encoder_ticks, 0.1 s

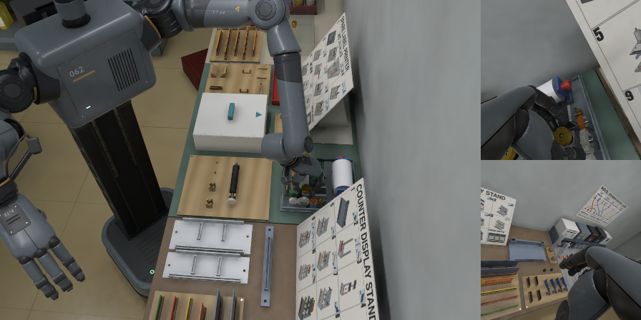R joints 34 71 0 122 69 -98 39, 538 -320 476, 0 0 -100, 100 0 0, 96, tips 17 -13 122, 29 106 123, 6 107 125, -18 107 121. L joints 89 58 -124 86 -112 55 -59, 553 330 79, -4 -5 -100, -48 -87 6, 34, tips 17 -21 123, 26 -72 124, 6 -72 124, -13 -40 66. Torso joints 733. Base. Camera 1017 -272 1125, -50 39 -77, 65 76 -5
2434,2860,2046,3438,2830,935,2496,96,17,-13,122,29,106,123,6,107,125,-18,107,121,3060,2712,632,3024,774,2677,1379,34,17,-21,123,26,-72,124,6,-72,124,-13,-40,66,733,0,0,2048

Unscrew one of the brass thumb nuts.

2433,2860,2047,3438,2831,935,2496,96,17,-13,122,29,106,124,6,107,125,-18,107,121,3060,2713,632,3025,773,2678,1380,30,17,-24,123,26,-69,124,6,-68,124,-13,-41,66,733,0,0,2048
